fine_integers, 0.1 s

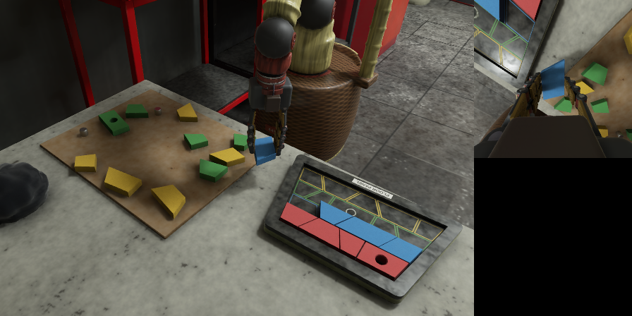R 489 170 106, 1 -1 -100, 72 -70 1, 50. Base. Camera 1138 609 709, -60 -49 -64, -65 76 2
48899,16963,10634,28866,12214,62,5039,0,0,0

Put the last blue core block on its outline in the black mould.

49820,20930,10555,27735,14686,172,4445,-3,-1,-1
